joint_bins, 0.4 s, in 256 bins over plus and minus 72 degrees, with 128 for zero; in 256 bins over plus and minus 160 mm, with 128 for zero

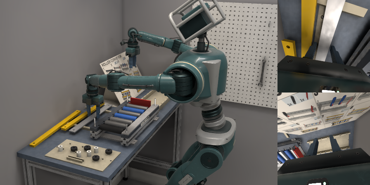R joints 91 48 -74 75 -95 106 27, 540 -342 1020, 0 -1 -100, -2 -100 1, 38. L joints 85 5 -105 45 -83 76 -50, 594 65 824, 0 0 -100, -100 0 0, 46. Torso joints 364. Base. Camera -318 1537 1586, 37 -86 -34, -92 -40 1

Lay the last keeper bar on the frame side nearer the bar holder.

128 128 128 128 128 128 128 88 128 128 128 128 128 128 128 15 128 128 128 128
